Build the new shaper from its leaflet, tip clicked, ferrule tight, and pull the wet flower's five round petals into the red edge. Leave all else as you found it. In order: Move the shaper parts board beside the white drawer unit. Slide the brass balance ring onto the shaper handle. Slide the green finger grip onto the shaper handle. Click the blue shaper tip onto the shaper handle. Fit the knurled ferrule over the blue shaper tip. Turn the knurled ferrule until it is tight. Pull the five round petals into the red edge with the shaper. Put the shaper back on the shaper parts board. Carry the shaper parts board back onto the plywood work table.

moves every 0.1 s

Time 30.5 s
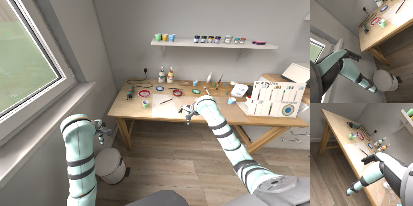C540 R546616355500600500470500595081t513490603i518589604m503590605e591610283 L438610321500600500531500405080t513510603i518411604m503410605e445619249

R499498499 L499499499
R499497500501499500500
R495494503504497498500
R490489508508494496500
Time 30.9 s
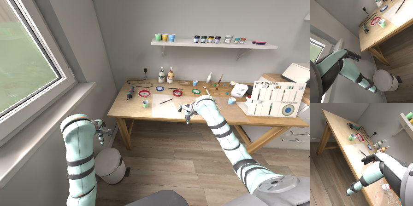C540 R544615357502600504466497594081t513490603i518589604m503590605e591610284 L438610321500600500531500405080t513510603i518411604m503410605e445619249

R483481514513490494500e499492514
R476473520519485490500e499488519
R469464524526481487500e497485523
R463454526532478483500e496482526
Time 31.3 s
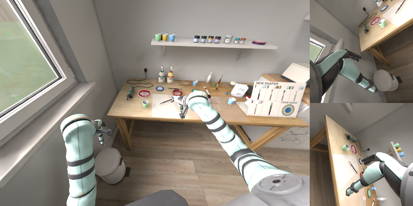C540 R535604366512594531447480582081t513490603i518589604m503590605e590605292 L438610321500600500531500405080t513510603i518411604m503410605e445619249

R457444525539475478500e495478528
R449433520546472474500 L500498498
R442423511553470469500
R437417497560470463500
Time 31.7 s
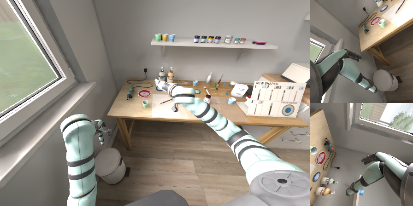C540 R511570377515535593407473525081t513490603i518589604m503590605e587593305 L438610321500600500531500405080t513510603i518411604m503410605e445619249

R432415479567471459500e496460528
R429421458574472457500e496458525
R430436438580473455500e497454522
R435459421585474455500e499451518
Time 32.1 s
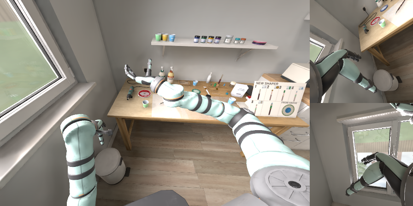C540 R479536356466436568408538489081t513490603i518589604m503590605e585574317 L439610321500600500531500405080t513510603i518411604m503410605e445619249

R446486411588474457500e499448514
R462516412589473459500e501449509
R481533423587473463500e502451504
R500536441584474468500
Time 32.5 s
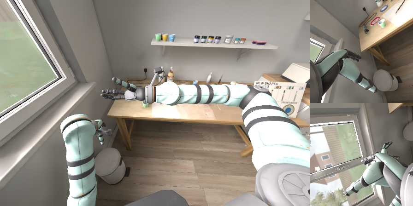C540 R464545317422456456438568541081t513490603i518589604m503590605e586552321 L439610321500600500531500405080t513510603i518411604m503410605e445619249

R515536461579475471500
R525538483573477471500
R532536504566480470500
R537529520560483471500
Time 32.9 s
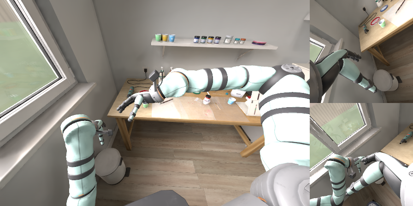C540 R477565313444552436440528575081t513490603i518589604m503590605e589533317 L438610321500600500531500405080t513510603i518411604m503410605e445619249

R539519529553486472500
R539509533546489473500
R537500534539492475500
R533495531532495479500
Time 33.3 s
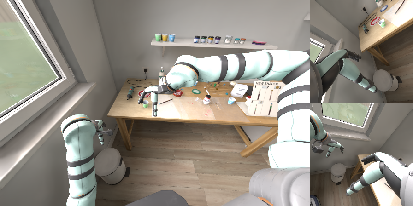C540 R495570329479596480434501575081t513490603i518589604m503590605e592521311 L438610321500600500531500405080t513510603i518411604m503410605e445619249

R527492525525497483500
R521491518518499486500
R514493511511500491500
R506495505506500495500
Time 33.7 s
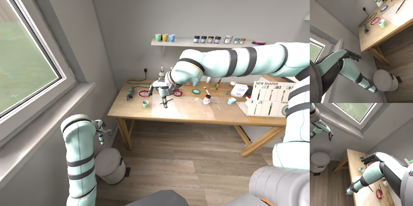C540 R503567338495600502432495573081t513490603i518589604m503590605e594516308 L438610321500600500531500405080t513510603i518411604m503410605e445619249

hold
hold
R500499498
R500499498
B501499500
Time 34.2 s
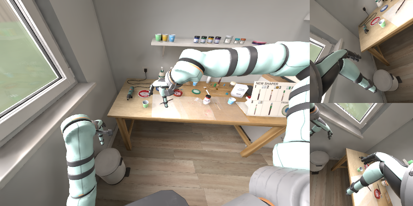C540 R504567338496600504432495573081t513490603i518589604m503590605e594516307 L438610321500600500531500405080t513510603i518411604m503410605e445619249

B503495499
B507490497
B511484495
B515478493
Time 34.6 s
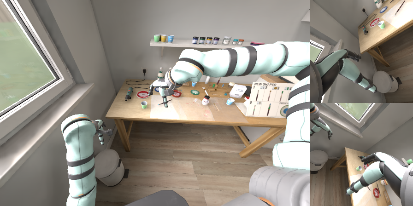C540 R504567338497600504432495573081t513490603i518589604m503590605e595516309 L439610322500600500531500405080t513510603i518411604m503410605e446619250

B519473491
B522468490
B525463489
L501498499 B528459487
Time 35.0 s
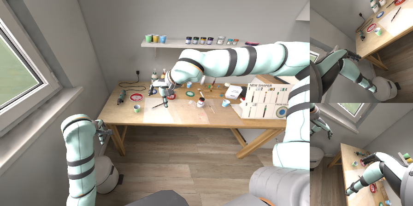C540 R504567338497600504432495573081t513490603i518589604m503590605e595516308 L439610321500600500531500405080t513510603i518411604m503410605e445619249

B531455486
B534451485
B536448484
B537445483
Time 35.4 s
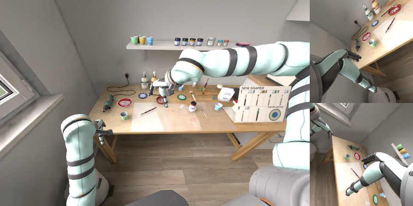C540 R504567338497600504432495573081t513490603i518589604m503590605e595516308 L438610321500600500531500405080t513510603i518411604m503410605e445619249

B538443483
B539442483
B540441482
B540441482
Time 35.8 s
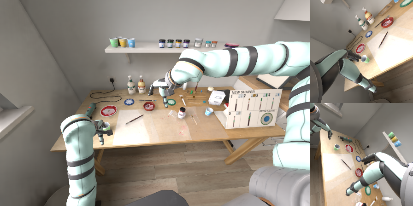C540 R504567338496600504432495573081t513490603i518589604m503590605e594516307 L438610321500600500531500405080t513510603i518411604m503410605e445619249

B540441482
B539442482
B538443482
B537445483
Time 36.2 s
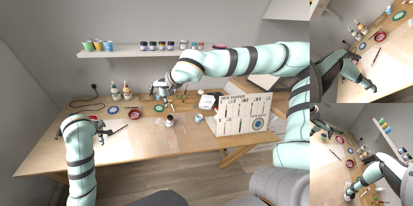C540 R504567337496600504432495573081t513490603i518589604m503590605e594516307 L438610321500600500531500405080t513510603i518411604m503410605e445619248

B536448484
B534451485
B531454486
B528459487
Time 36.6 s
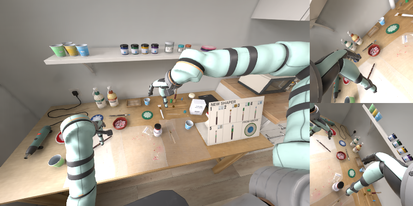C540 R503567337496600503432495573081t513490603i518589604m503590605e594516307 L438610321500600500531500405080t513510603i518411604m503410605e444619248

B526463489
B523467490
B519472491
B515478493
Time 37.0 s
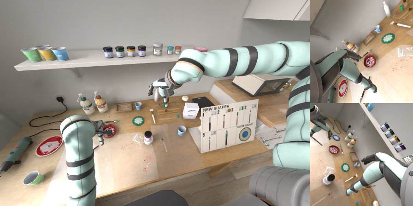C540 R503567337496600504432495573081t513490603i518589604m503590605e593516307 L438610320500600500531500405080t513510603i518411604m503410605e444619248

B511484495
B507489497
B504495499
hold
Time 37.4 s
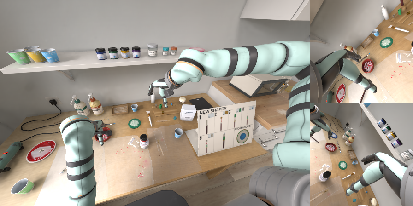C540 R503567337496600504432495573081t513490603i518589604m503590605e593516307 L438610320500600500531500405080t513510603i518411604m503410605e444619248

B500500500
B501499499
B502497499
B502497499
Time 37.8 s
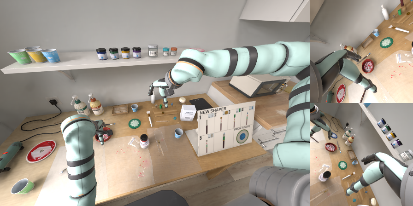C540 R504567338497600504432495573081t513490603i518589604m503590605e595516308 L439610321500600500531500405080t513510603i518411604m503410605e445619249

B502496499
B503495499
B504495498
B504495498
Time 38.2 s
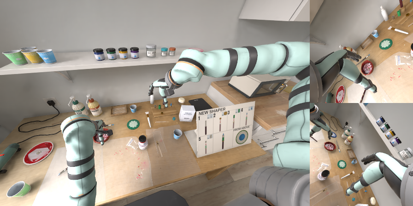C540 R504567338496600504432495573081t513490603i518589604m503590605e594516308 L438610321500600500531500405080t513510603i518411604m503410605e445619249

B504494498
B505493498
B505493498
B505492498
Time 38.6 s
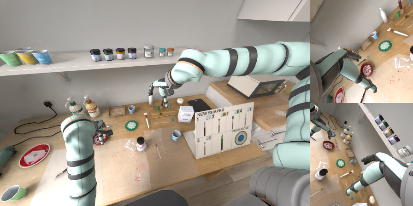C540 R504567338496600504432495573081t513490603i518589604m503590605e594516307 L438610321500600500531500405080t513510603i518411604m503410605e445619249

B506492497
B506492497
B506491498
B506491498
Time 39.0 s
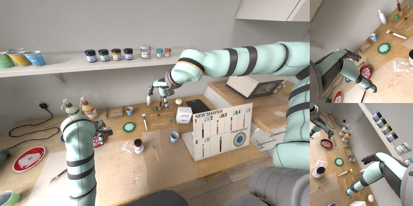C540 R504567338496600504432495573081t513490603i518589604m503590605e595516308 L438610321500600500531500405080t513510603i518411604m503410605e445619249

B506491497
B506491497
B506492497
B506492497
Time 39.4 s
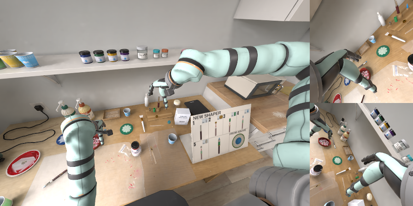C540 R504567338496600504432495573081t513490603i518589604m503590605e594516308 L438610321500600500531500405080t513510603i518411604m503410605e445619249

B506491498
B506492498
B505492497
B505493497
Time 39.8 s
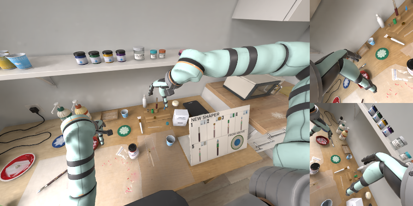C540 R504567338496600504432495573081t513490603i518589604m503590605e595516308 L438610321500600500531500405080t513510603i518411604m503410605e445619249

B505493498
B505493498
B504494498
B503495499
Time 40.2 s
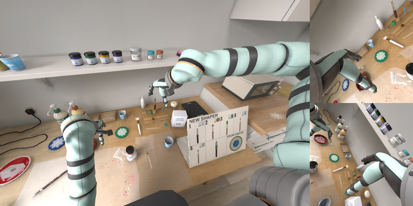C540 R504567338496600504432495573081t513490603i518589604m503590605e594516307 L438610321500600500531500405080t513510603i518411604m503410605e445619248

B503495499
B503496499
B503497499
B502497499
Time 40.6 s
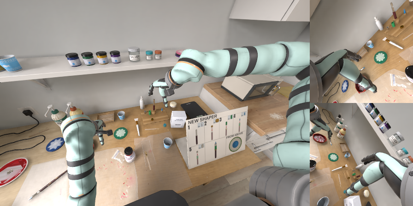C540 R504567338496600504432495573081t513490603i518589604m503590605e594516307 L438610321500600500531500405080t513510603i518411604m503410605e444619249

hold
hold
hold
hold
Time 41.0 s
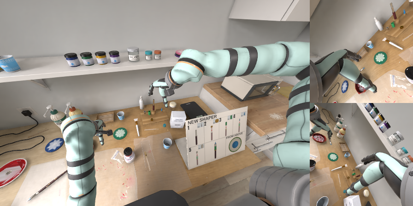C540 R504567338496600504432495573081t513490603i518589604m503590605e594516307 L438610321500600500531500405080t513510603i518411604m503410605e445619249

hold
hold
hold
hold
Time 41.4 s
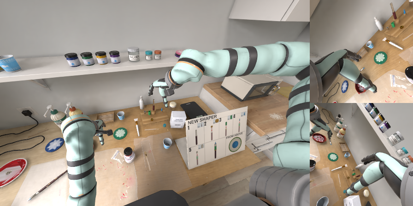C540 R504567338496600504432495573081t513490603i518589604m503590605e594516307 L438610321500600500531500405080t513510603i518411604m503410605e445619249

hold
hold
hold
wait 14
L498498500502499499500
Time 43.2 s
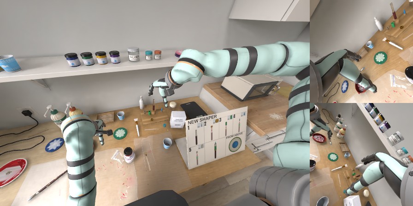C540 R504567338496600504432495573081t513490603i518589604m503590605e594516307 L438610321500600500531500405080t513510603i518411604m503410605e445619249

L496498504505496497500e488501498
L493497508509493494500e479502497
L489494512513491491500e469502494
L486491515517489487500e459501491
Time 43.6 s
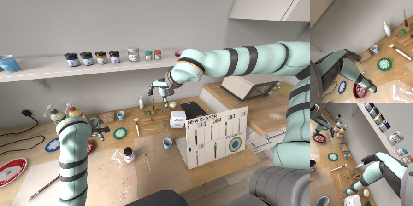C540 R504567338496600504432495573081t513490603i518589604m503590605e594516307 L435608326510598516542511410080t513510603i518411604m503410605e436620247

L484488517520488484500e451498486
L482484517523489482500e445494482
L482479514525492479500e440489478
L482475510525495476500e438483475
